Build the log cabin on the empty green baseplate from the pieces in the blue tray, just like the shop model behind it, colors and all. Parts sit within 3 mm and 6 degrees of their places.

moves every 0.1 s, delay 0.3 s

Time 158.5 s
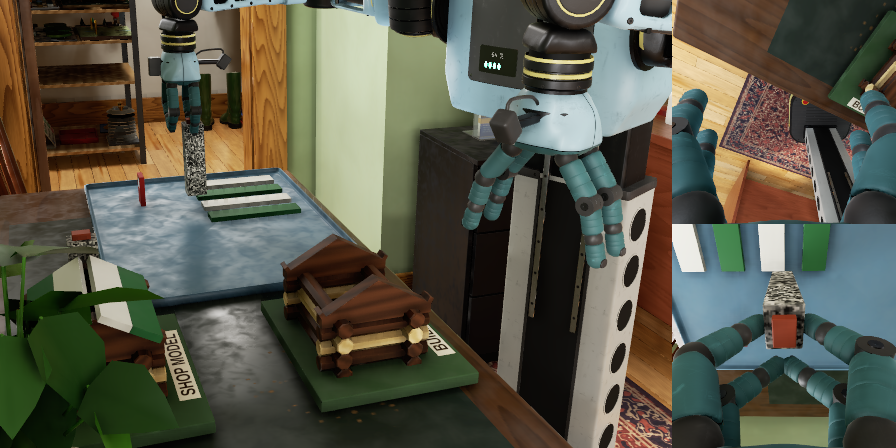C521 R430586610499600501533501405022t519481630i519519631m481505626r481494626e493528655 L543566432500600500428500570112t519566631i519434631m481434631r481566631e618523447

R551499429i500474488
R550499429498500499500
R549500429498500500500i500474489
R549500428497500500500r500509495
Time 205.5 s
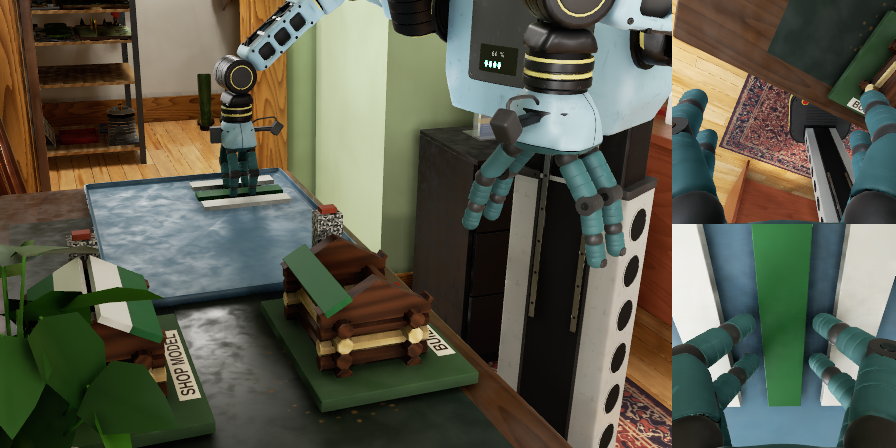C521 R450624641501600500532500405043t519471632i519530631m481530631r481471631e506522661 L543566432500600500428500570112t519566631i519434631m481434631r481566631e618523447

Rt500499499
hold
Rt500505500i500495500m500495500r500505500
Rt500505500
Ri500495500m500495500
Rt500505500i500495500m500495500r500506500
Rt500505500i500495500m500495500
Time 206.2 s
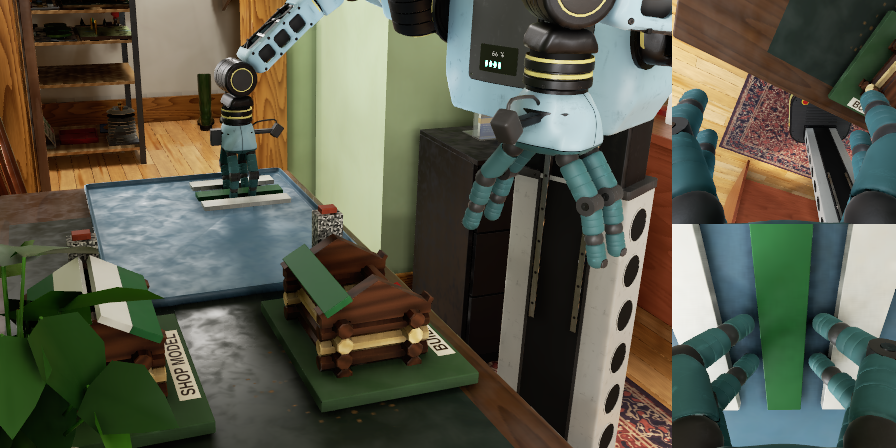C521 R450625641500600500532500405042t519471631i519529631m481529631r481470631e505523661 L543566432500600500428500570112t519566631i519434631m481434631r481566631e618523447

Rt500499500i500499500m500499500
Rt500499500r500506500
Rt500505499i500494499m500495499r500505499
Ri500494498m500494498
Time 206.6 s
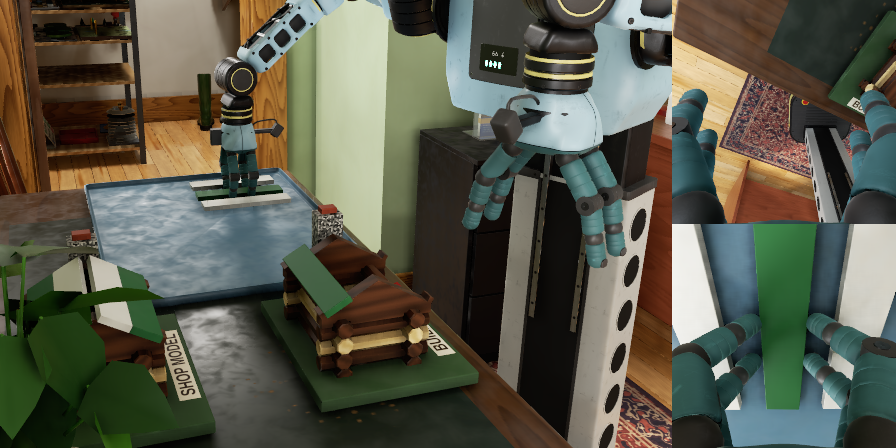C521 R450625641500600500532500405033t519476631i519525632m481524631r481473632e505523661 L543566432500600500428500570112t519566631i519434631m481434631r481566631e618523447

Rr500505498
Rr500506499
Ri500494499m500495499r500506499
hold
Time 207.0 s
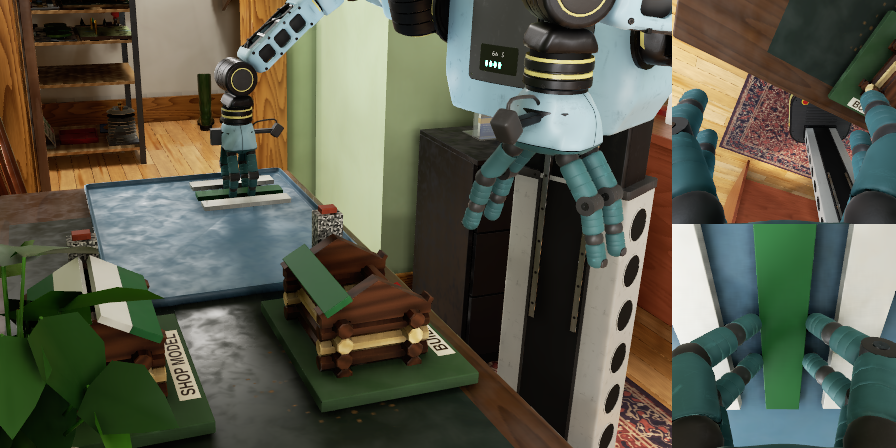C521 R450625641500600500532500405032t519476631i519524632m481523631r481474632e505523661 L543566432500600500428500570112t519566631i519434631m481434631r481566631e618523447

hold
R501494499
R502484495500499500500
R506474480500496500500
R511468461500493500500
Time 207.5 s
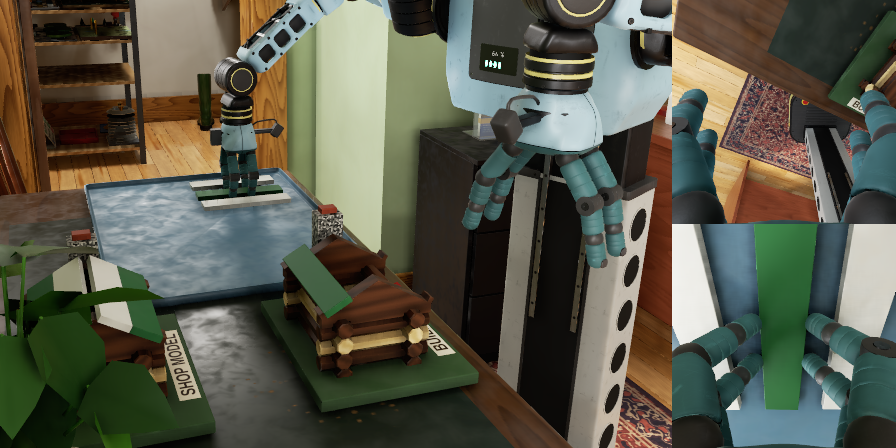C521 R450625641500600500532500405032t519476631i519524631m481523631r481474631e505523661 L543566432500600500428500570112t519566631i519434631m481434631r481566631e618523447

R515467442499489500500e506493501
R518470430499486500500e498498499
R520473424499482500500e489502496
R521474421500480500500e480506493
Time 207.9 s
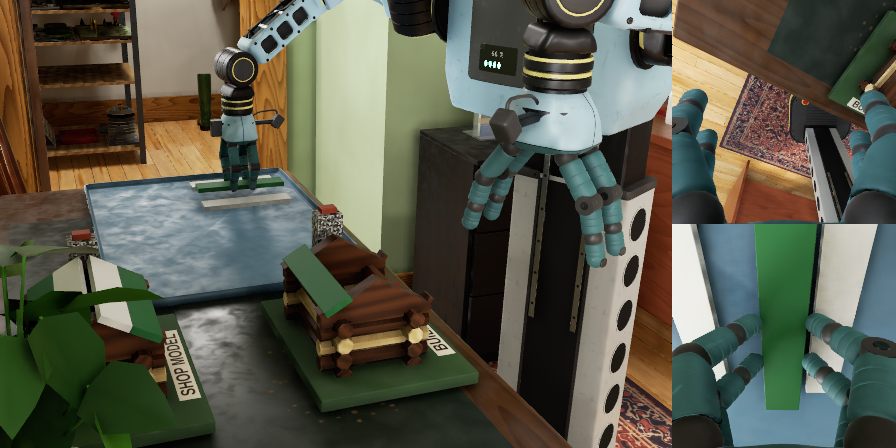C521 R451618636500600500535500406032t519476631i519524631m481523631r481475631e508520661 L543566432500600500428500570112t519566631i519434631m481434631r481566631e618523447

R522475421500478500500
R522474421499476500500
R524473422499474500500
R525472422499473500500
